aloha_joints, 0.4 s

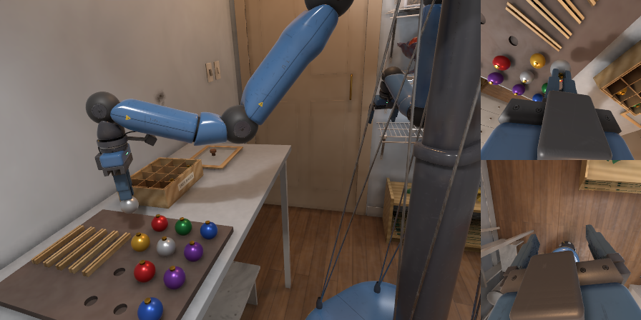R joints 33 -4 117 0 -93 0, 413 -432 81, 29 -19 -94, -54 -84 0, 94. L joints 71 34 77 0 -111 -1, 254 734 145, 0 1 -100, 94 -33 0, 11. Torso joints 781. Base. Camera -489 751 477, 84 -40 -37, -46 -88 -9
[1.248, 0.601, 1.343, 0.000, -1.936, -0.013, 0.12, 0.577, -0.066, 2.037, 0.001, -1.621, -0.005, 1.00, 0.781, 0.000, 0.000, 0.000]

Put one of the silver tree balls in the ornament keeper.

[1.065, 0.591, 1.359, -0.005, -1.947, -0.005, 0.10, 0.578, -0.066, 2.037, 0.002, -1.622, -0.006, 1.00, 0.781, 0.000, 0.000, 0.000]
